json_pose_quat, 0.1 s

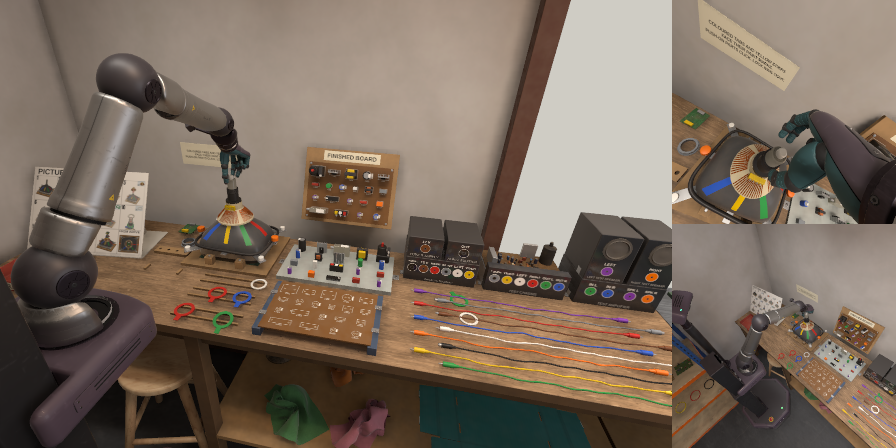R 690 -4 294, 1 14 -99, 100 0 1, 51, tips 14 14 124, 24 80 125, 6 80 125, -10 41 64, -22 40 58. Base. Camera -330 -552 708, 87 16 -46, 20 -98 3
{"arm": {"position": [0.690, -0.004, 0.294], "rotation": [0.047, -0.704, -0.707, -0.051], "gripper": 0.051, "thumb": [0.014, 0.014, 0.124], "index": [0.024, 0.080, 0.125], "middle": [0.006, 0.080, 0.125], "ring": [-0.010, 0.041, 0.064], "little": [-0.022, 0.040, 0.058]}, "base": [0.000, 0.000, 0.000]}

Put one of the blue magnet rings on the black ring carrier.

{"arm": {"position": [0.690, -0.004, 0.297], "rotation": [0.048, -0.704, -0.707, -0.050], "thumb": [0.015, 0.013, 0.124], "index": [0.023, 0.080, 0.125], "middle": [0.006, 0.079, 0.125]}}
